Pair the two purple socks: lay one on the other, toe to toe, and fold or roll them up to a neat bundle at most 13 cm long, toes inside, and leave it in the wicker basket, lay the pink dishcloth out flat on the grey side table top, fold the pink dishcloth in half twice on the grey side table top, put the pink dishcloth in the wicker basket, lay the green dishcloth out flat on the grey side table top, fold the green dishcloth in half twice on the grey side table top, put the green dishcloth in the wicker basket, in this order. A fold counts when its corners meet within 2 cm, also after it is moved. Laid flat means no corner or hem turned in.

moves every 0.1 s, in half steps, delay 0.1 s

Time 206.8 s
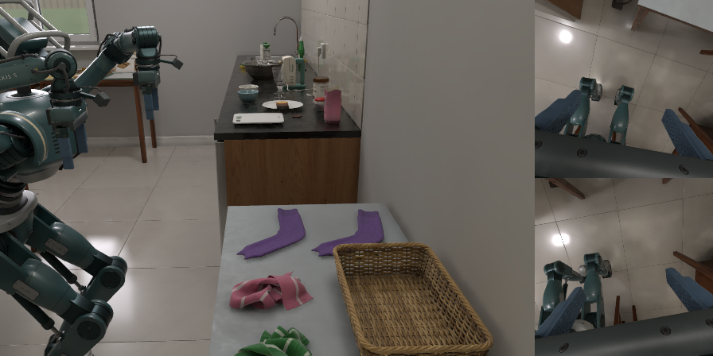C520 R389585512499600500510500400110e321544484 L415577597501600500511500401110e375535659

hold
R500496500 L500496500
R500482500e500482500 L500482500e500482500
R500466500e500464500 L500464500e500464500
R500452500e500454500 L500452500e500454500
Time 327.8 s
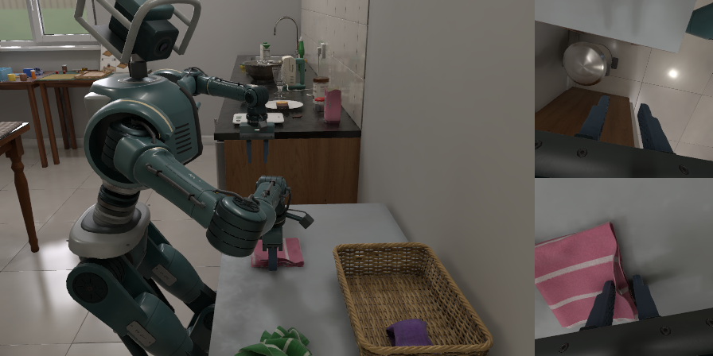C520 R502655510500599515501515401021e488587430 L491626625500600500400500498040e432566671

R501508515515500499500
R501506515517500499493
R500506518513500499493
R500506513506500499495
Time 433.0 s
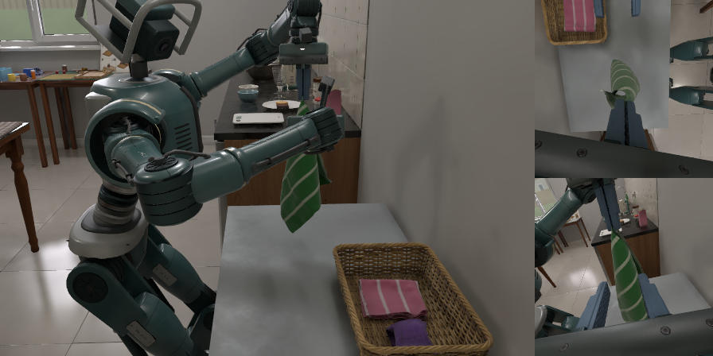C520 R524566507498526597600500503040e466562410 L523556538500598482406506533002e497533611

L500502500499556489500e498498501
L499500498499556489500e495490503
L500498500499556489500
L500500500499558489500
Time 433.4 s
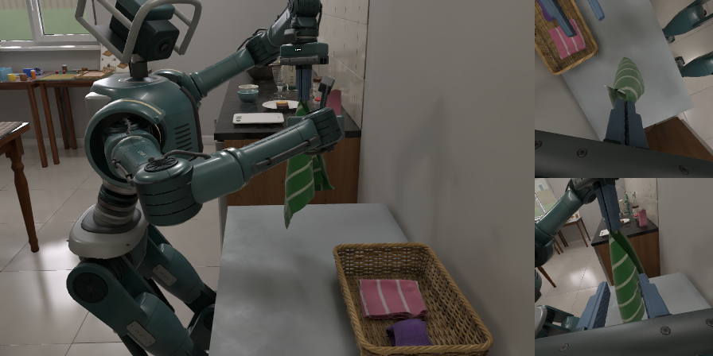C520 R524566507498526597600500503040e466562410 L523556538500598482428512569002e497533611

L501502502500558491500
L500500500500556491500e497496499
L500500500500552491500e490484502
L500498500499548489500
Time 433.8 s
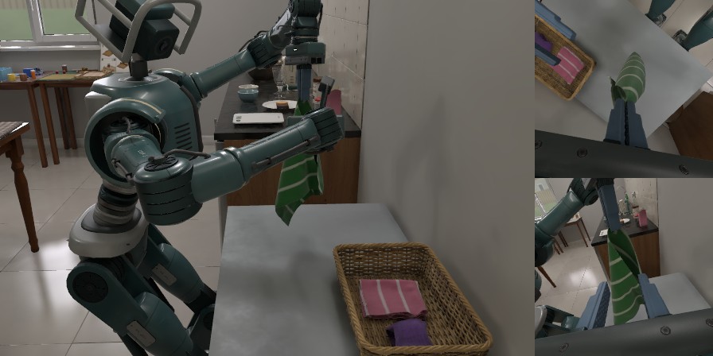C520 R524566507498526597600500503040e466562410 L523556538500598483463516592002e496533611

L500498500500538491500
L500500500500526496500
L500500500499514498500
L500500500500506500500
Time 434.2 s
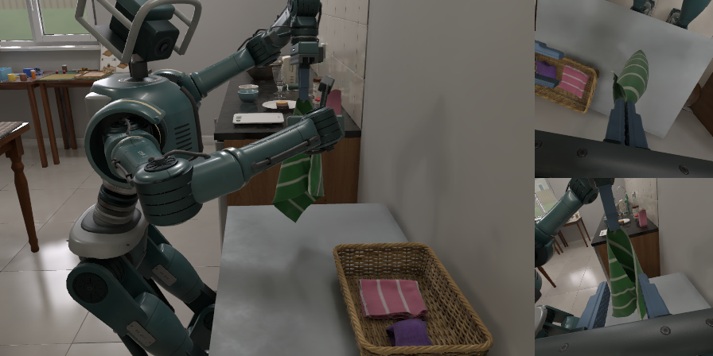C520 R524566507498526597600500503040e466562410 L523556538500598483487517598002e497533611

hold
hold
hold
hold
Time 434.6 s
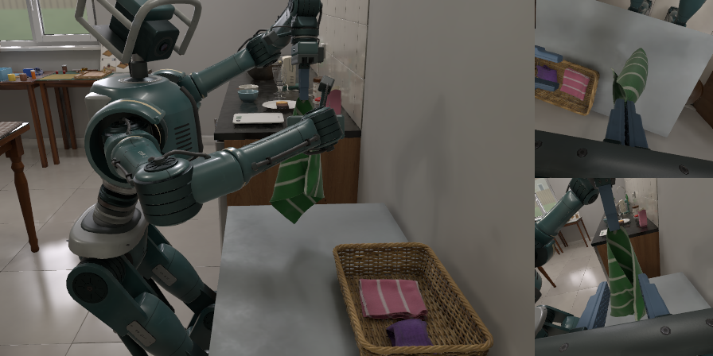C520 R524566507498526597600500503040e466562410 L523556538500599483490517598002e497534611

hold
hold
hold
hold
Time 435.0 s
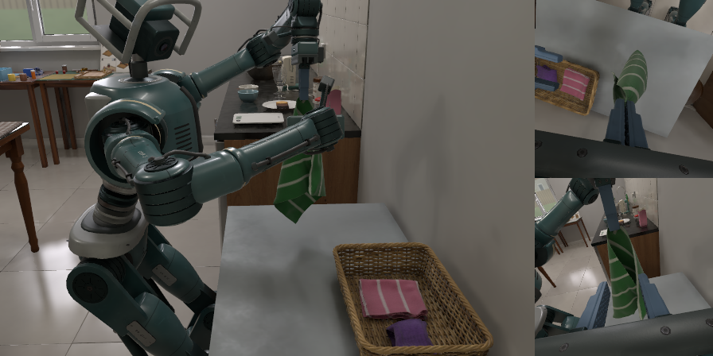C520 R524566507498526597600500503040e466562410 L523556538500599483489517598002e497534611

hold
hold
hold
hold
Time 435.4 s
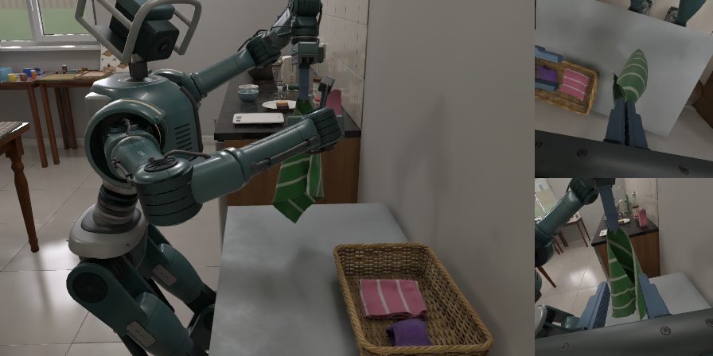C520 R524566507498526597600500503040e466562410 L523556538500599483489517598002e497534611

hold
hold
hold
hold
